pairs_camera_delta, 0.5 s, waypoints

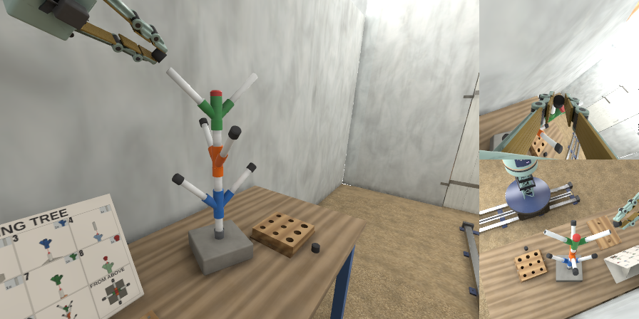R -210 -264 523, 40 3 92, 78 -54 -32, 28. Camera 534, 1 -96 -27

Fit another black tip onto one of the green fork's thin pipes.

position x=-5 y=+7 z=+24 rotation rx=+1.9 ry=-1.2 rz=-0.9 grip=-28
